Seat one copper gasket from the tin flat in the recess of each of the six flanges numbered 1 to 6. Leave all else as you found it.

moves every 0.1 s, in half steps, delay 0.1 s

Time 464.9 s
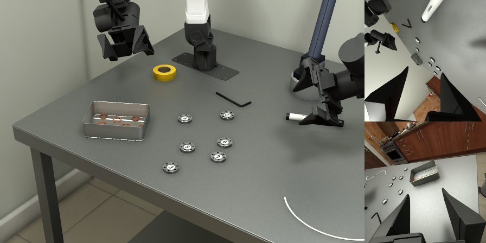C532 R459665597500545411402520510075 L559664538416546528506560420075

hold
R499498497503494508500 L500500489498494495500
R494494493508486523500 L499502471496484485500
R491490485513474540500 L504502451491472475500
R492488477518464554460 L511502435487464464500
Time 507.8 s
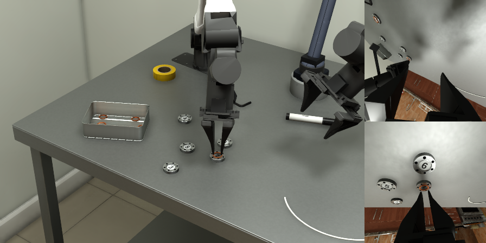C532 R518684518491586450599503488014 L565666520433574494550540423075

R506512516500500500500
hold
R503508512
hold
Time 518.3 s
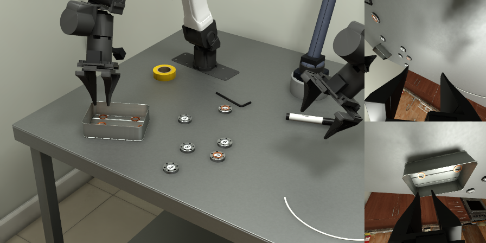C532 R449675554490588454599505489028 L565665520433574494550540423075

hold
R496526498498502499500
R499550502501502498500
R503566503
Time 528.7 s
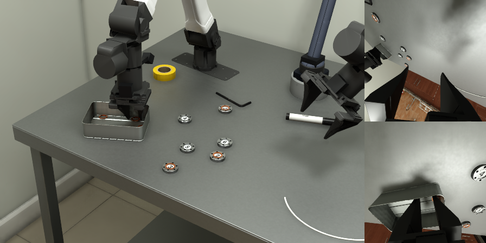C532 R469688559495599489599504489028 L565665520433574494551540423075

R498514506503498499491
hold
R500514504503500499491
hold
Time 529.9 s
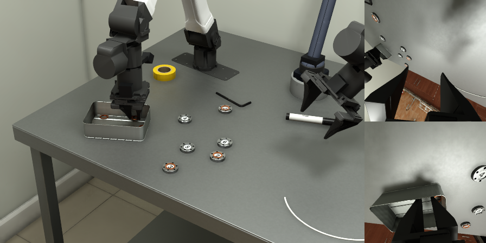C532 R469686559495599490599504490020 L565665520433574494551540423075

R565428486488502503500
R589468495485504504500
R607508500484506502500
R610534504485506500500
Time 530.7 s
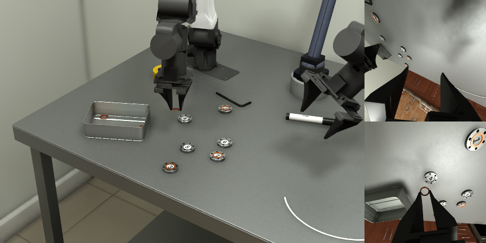C532 R495681557493597476599504485020 L565665520433574494551540423075

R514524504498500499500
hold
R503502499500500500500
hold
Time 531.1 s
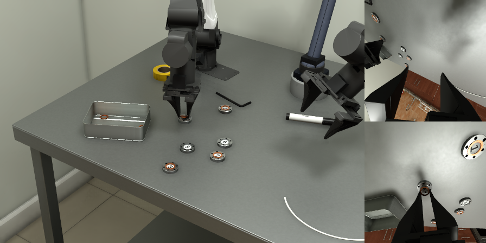C532 R498686558492597475599504485020 L565665520433574494551540423075

hold
R500498500518500493500
R499496502533498488500
R500500500531498489500
R498504504
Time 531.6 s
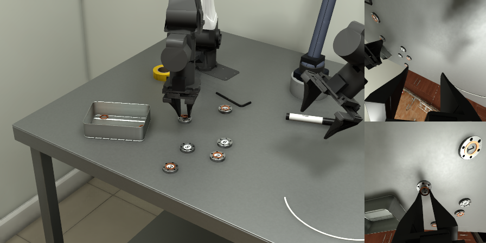C532 R499686558496599484599502485020 L565665520433574494551540423075

R499506506508500497500
R499506502
R500506500
R498506499
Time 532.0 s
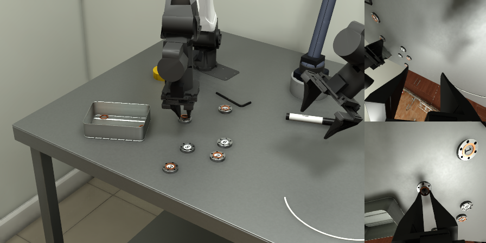C532 R499687558498600491599501486020 L565665520433574494551540423075

R498508499
R500510500
hold
hold
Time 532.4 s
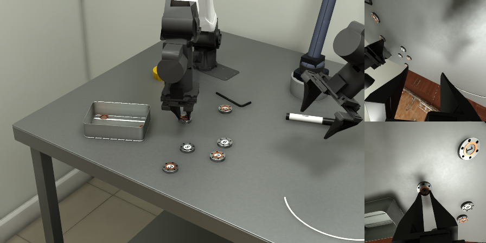C532 R499687558498600491599501486020 L565665520433574494551540423075

R500504504500502500500
R501502509499502502500
R501502513499502502500
R499502517
R499504517
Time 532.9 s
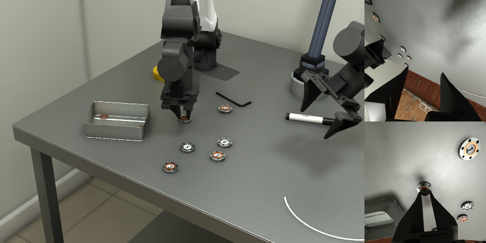C532 R499687558497599489599501485020 L565665520433574494551540423075

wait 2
R501504507
R502504505504500500500
R499502508
R498502510504500502500
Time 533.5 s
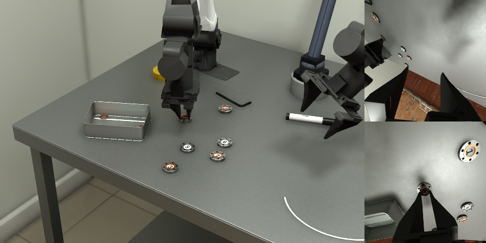C532 R499687559497599490599501485020 L565665520433574494551540423075

hold
R499502508
R499500506
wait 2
R501502507
R501502509500500500510
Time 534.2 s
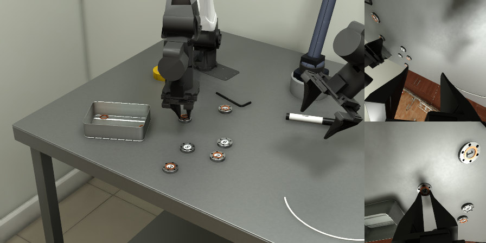C532 R499687560497599490599502486020 L565665520433574494551540423075

R501504509502500501508
hold
hold
R500500504
R502498494504500502500
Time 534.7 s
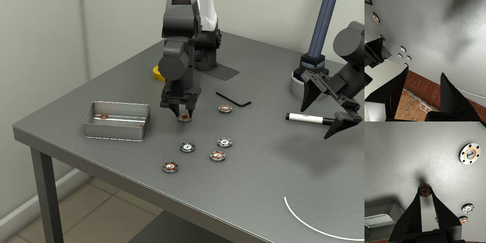C532 R499687560497599490599502486028 L565665520433574494551540423075

R502494486503500503491
R501492483503500503500
R500494489501500503495
R500498496
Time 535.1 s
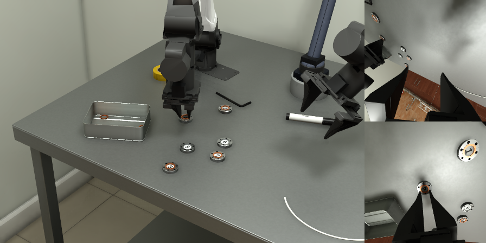C532 R499686558495600492599503486014 L565665520433574494551540423075

hold
R502502501500500500500
R500506504
R502510510
R505512513
R502508512
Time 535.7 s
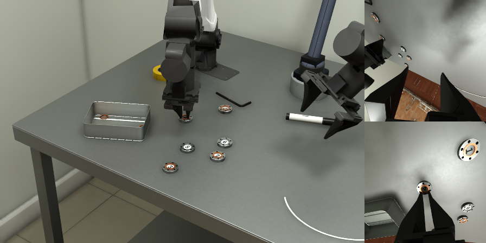C532 R499687559495600491599504486014 L565665520433574494551540423075

R502508512500500500500
hold
hold
R491478505503498499500
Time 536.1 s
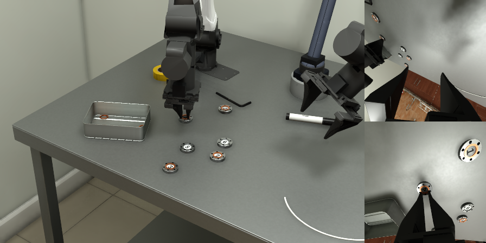C532 R499687559495599488599504485014 L565665520433574494551540423075

R476450500500498500500
R440436498502492501500
R403438497502488501513
R374450500504484502500
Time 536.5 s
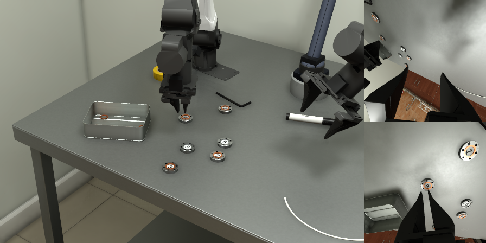C532 R495682559495599490599504487014 L565665520433574494551540423075

R362464506504482502500
R357478508506482502500
R358486511506482501500
R372494508504484500500
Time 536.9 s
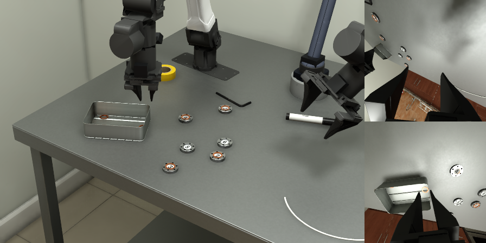C532 R473674559494599491600506498027 L565665520433574494551540423075

R394504509504488500500
R424514509504492502500
R454522506503494499500
R477520508
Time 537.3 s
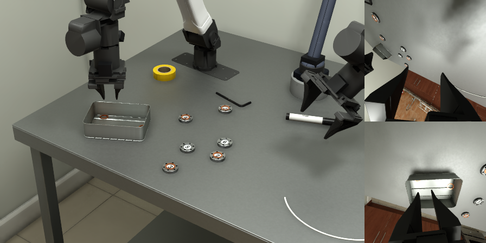C532 R453674560494600493600507506027 L565665520433574494551540423075

R488510502500498500500
R494504498
hold
R496504500500502500500
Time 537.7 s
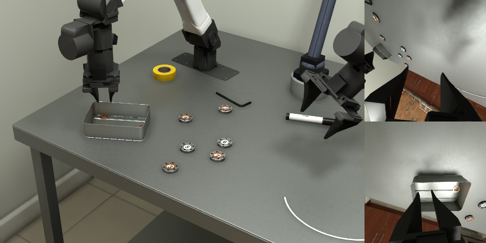C532 R451676561494600493599506508027 L565665520433574494551540423075

R496506500500510500500
R494510499499516502500
R495524502500514500500
R497540507500506500500
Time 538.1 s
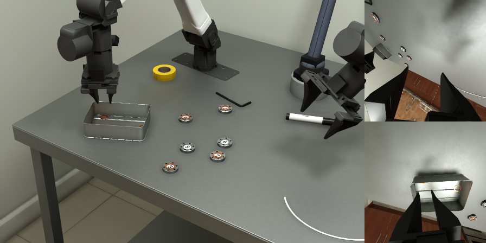C532 R450677561493600493600507502027 L565665520433574494551540423075

R497556512
R498562514
R498550510
R498536506
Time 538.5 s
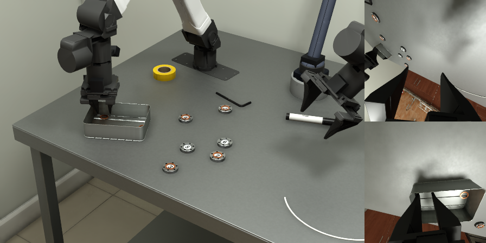C532 R450686562493600494600507501027 L565665520433574494551540423075

R498524504
R499518502
hold
R498512504503500499491
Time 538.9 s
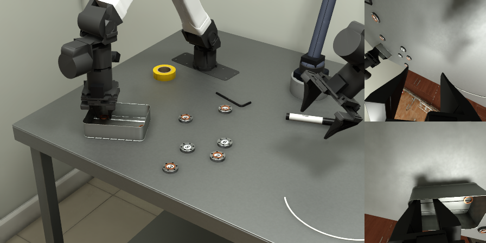C532 R450689562493600493600507501027 L565665520433574494551540423075

hold
R498512504501500498491
hold
hold
R498512504503500499500
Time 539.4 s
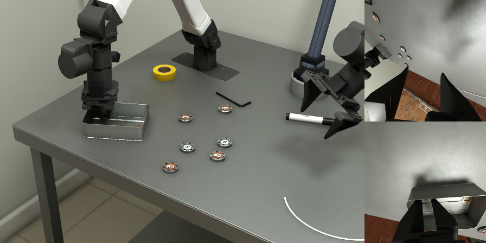C532 R450689563493600493600507501020 L565665520433574494551540423075

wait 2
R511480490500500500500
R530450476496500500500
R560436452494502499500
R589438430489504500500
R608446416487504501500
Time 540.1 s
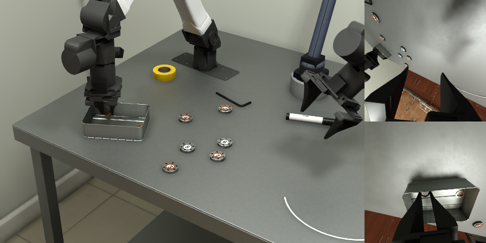C532 R454683559494600492600506500020 L565665520433574494550540423075

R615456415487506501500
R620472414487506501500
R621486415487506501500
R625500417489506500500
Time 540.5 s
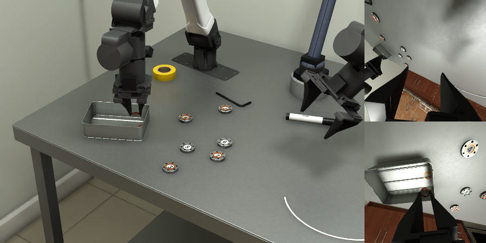C532 R473677545494599485600506497020 L565665520433574494551540424075

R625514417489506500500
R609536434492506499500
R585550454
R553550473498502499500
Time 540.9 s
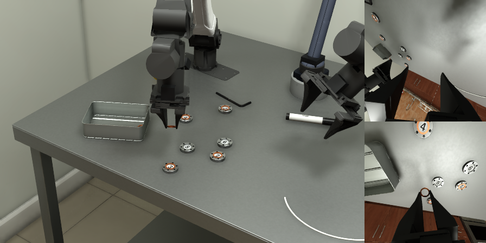C532 R494678531493598479600505492020 L565665520433574494551540423075

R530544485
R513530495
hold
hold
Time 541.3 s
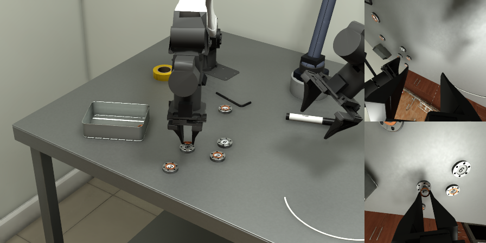C532 R501685528494597478600504492020 L565665520433574494551540423075

hold
R497504503521500496500
R494502504538500492500
R497504501536500492500
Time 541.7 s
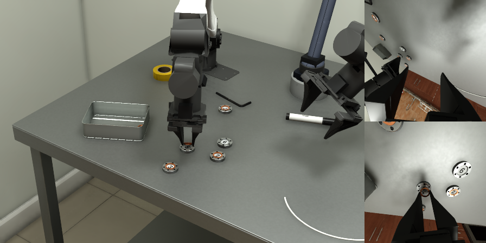C532 R501685528494598481600504492020 L565665520433574494551540423075

R496508505
R497508507
R497506501
R498506499
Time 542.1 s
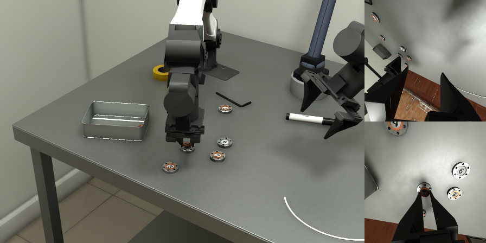C532 R501686528498600496600502492020 L565665520433574494551540424075

R497508501
R497510501
R497514501
hold
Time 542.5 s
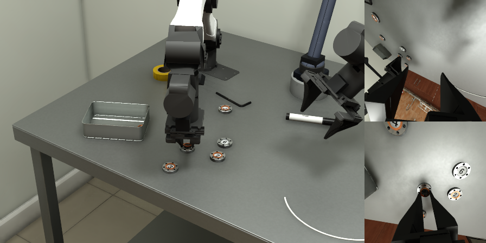C532 R501687528498600496600502492020 L565665520433574494551540423075

R499508502
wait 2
R498504506500500500500
R498502510497502501500
R496502514
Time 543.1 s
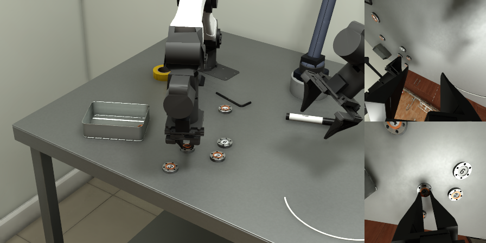C532 R500687528497600495600502492020 L565665520433574494551540423075

R497502516
R499502513503500499500
hold
hold
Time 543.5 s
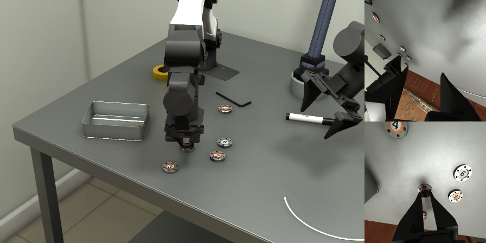C532 R500687529497600494600502492020 L565665520433574494551540423075

R499502508
R498502510502500501510
R498504510502500501508
hold
hold
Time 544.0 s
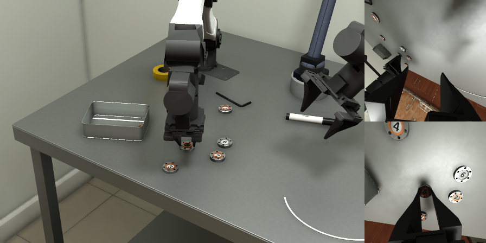C532 R501687530497600494600502492028 L565665520433574494551540423075

R498502504
R501498492504500502500
R502494481506500502491
R500494480
R501498487502500501495
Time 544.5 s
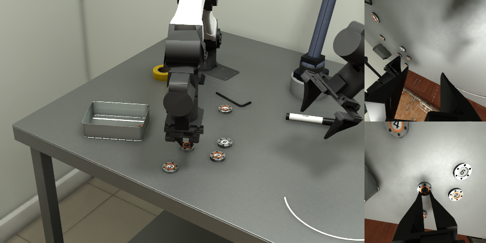C532 R501686528496600495600503492019 L565665520433574494551540423075

hold
R504502500
hold
R504506506499500502500
R503510512
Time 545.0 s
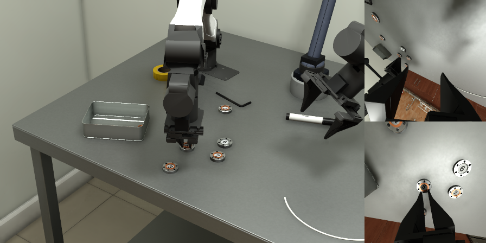C532 R501686527496600495600503492014 L565665520433574494551540423075

R504512517
R503508514
hold
hold
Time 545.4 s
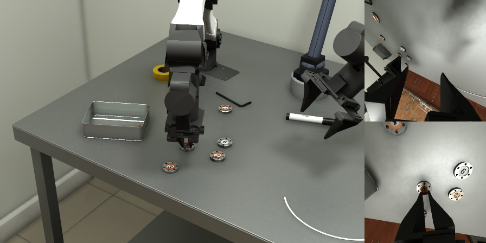C532 R501687528496600493600504492014 L565665520433574494551540423075

hold
R494478513500500500500
R481450520493500497500
R453432539476500496500
R422428560461502494494
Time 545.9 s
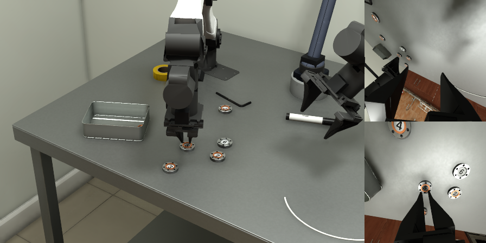C532 R499683530497600491600502492014 L565665520433574494551540423075

R399440578451504492500
R394456585449504493497
R406480581453504493500
R423498572461502494500
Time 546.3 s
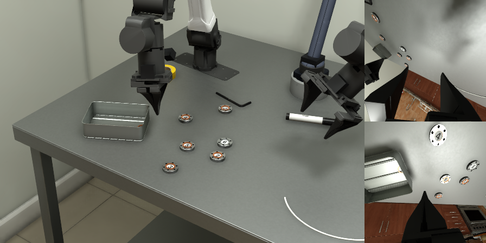C532 R481673542499593463599496489000 L565665520433574494551540423075

R447512553474502495500
R466516533482502497500
R484512517490500498500
hold
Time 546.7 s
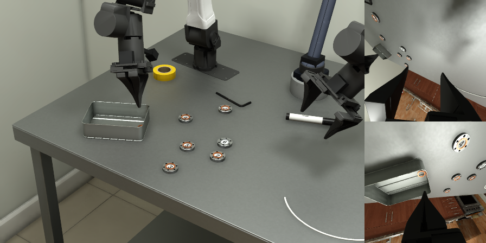C532 R472675551501586449599492489000 L565665520433574494551540423075

hold
hold
R503522497500500500500
R508548497
R507562499503502499500
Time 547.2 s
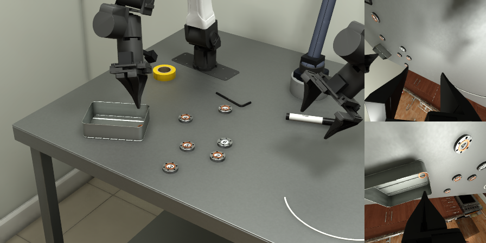C532 R472676551502586449599491489000 L565665520433574494551540424075

R509562499503500499500
R507548499
R504536500
R502524501
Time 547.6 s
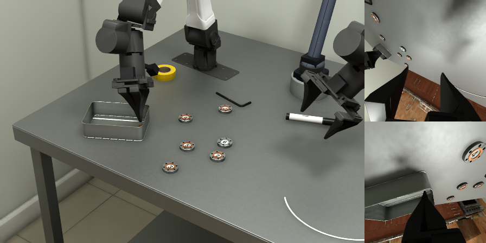C532 R473685551502586449599491489000 L565665520433574494551540423075

R502516501
hold
hold
hold
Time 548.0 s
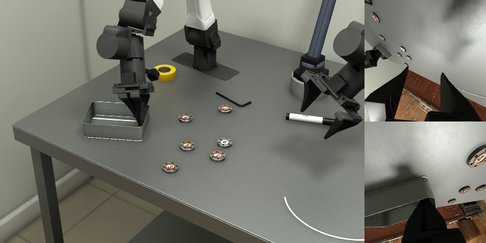C532 R473688550502586449599491489000 L565665520433574494551540423075

R488502503
R474500504
R465498505
R459498504
R468498504
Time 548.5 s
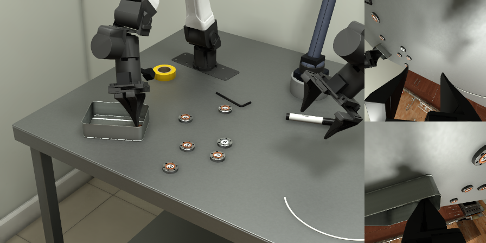C532 R469688551502586449599491489000 L565665520433574494551540423075

R481494503
R496478500498500499500
R503464497497500501528
R506446496501500509500
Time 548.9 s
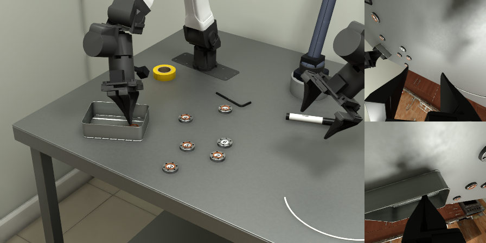C532 R467686551502586449599491489000 L565665520433574494551540423075

R503436497504500517500
R506440496506500522500
R510452498506500522500
hold
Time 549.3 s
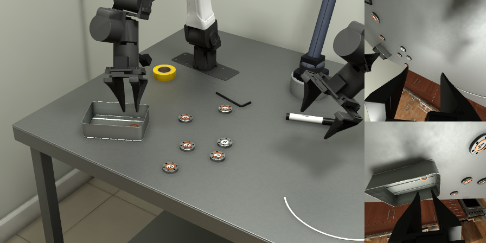C532 R467677551494587451599500489028 L565665520433574494551540423075

R504484500
hold
R501492498499500502500
hold
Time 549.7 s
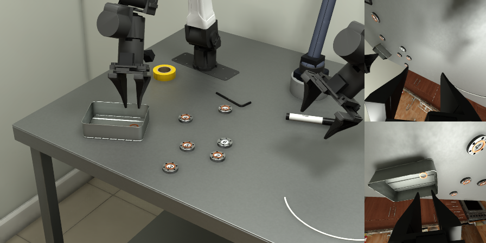C532 R468675551491588453599504489028 L565665520433574494551540423075

R501494498499498502500
R501504503502490501500
R504516506502480501500
R507530503502480501500
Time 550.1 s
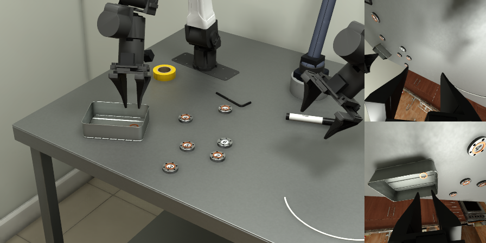C532 R468675552492588453600505492028 L565665520433574494551540423075

R506546502
R501558503
R502560501
R499550502
